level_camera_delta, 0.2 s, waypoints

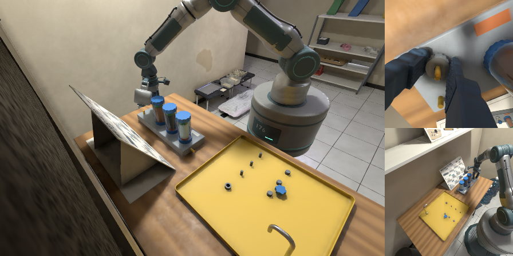R -198 511 775, 4 100 -7, 1 -7 -100, 30. Base. Camera 569, -3 64 77, 100 4 0

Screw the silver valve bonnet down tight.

R500500501500500500489 B500500500
